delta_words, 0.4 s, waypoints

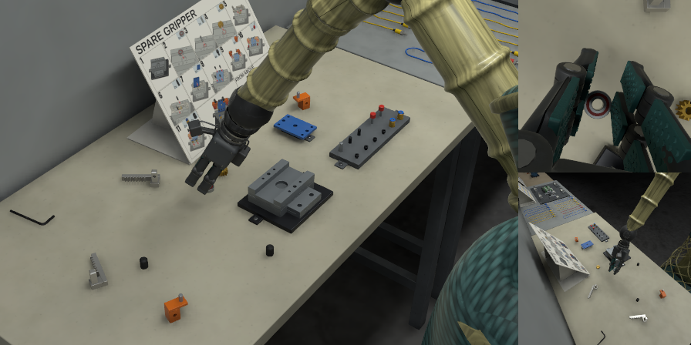R -116 1074 1314, -45 88 15, 31 0 95, 24. Base. Camera 1164, 0 63 78, 100 0 0

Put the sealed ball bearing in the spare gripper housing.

R right 110 up 15 away 29 cw 13 tipright 1 close 24 B500500500
